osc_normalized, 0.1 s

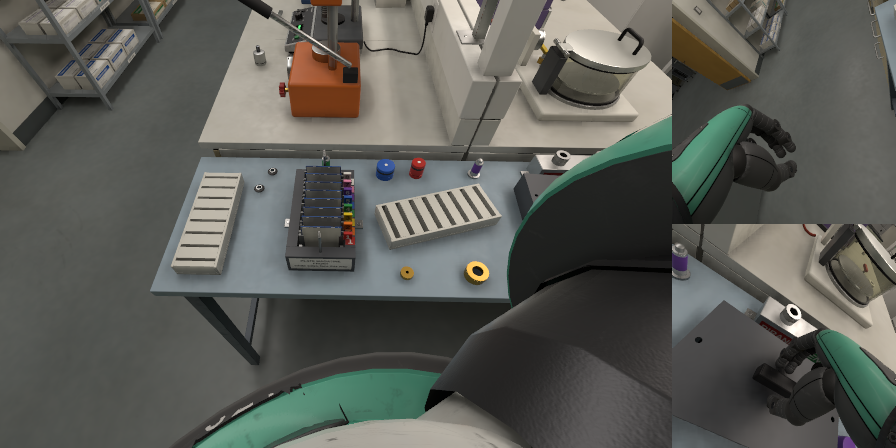R 206 -777 74, 0 2 -100, 82 -57 -1, 36, tips 15 21 124, 24 72 125, 6 72 125, -10 40 66, -22 39 59. L 363 429 278, 1 1 -100, -100 0 -1, 9, tips 14 -35 124, 23 -59 126, 6 -59 125, -10 -41 66, -21 -40 59. Base. Head -29 54. Camera 65 -35 629, 51 -28 -81, -48 -88 0

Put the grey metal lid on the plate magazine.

[0.000, 0.000, 0.000, 0.000, 0.000, 0.000, 0.25, 0.000, 0.000, 0.000, 0.000, 0.000, 0.000, 0.000, 0.000, 0.000, 0.000, 0.000, 0.000, 0.000, 0.000, 0.000, 0.000, 0.000, 0.000, 0.000, 0.000, 0.000, 0.82, 0.000, 0.000, 0.000, 0.000, 0.000, 0.000, 0.000, 0.000, 0.000, 0.000, 0.000, 0.000, 0.000, 0.000, 0.000, 0.000, 0.000, 0.000, 0.000, 0.000]
